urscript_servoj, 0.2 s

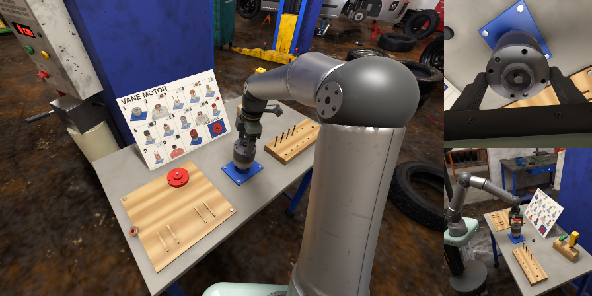R joints 6 25 18 98 -3 59 88, 544 90 134, -2 8 -100, -97 -24 0, 83. Torso joints 489. Base. Head 2 45. Camera 14 153 645, 70 3 -71, 4 -100 0
servoj([0.1016, 0.4309, 0.3116, 1.7096, -0.0508, 1.0266, 1.5425])
rq_move(62)
set_torso([0.489])
set_base([0.000, 0.000, 0.0000])
set_head([0.0378, 0.7884])

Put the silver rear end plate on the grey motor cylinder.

rq_move(27)
set_base([0.000, 0.000, 0.0005])
set_head([0.0353, 0.7889])
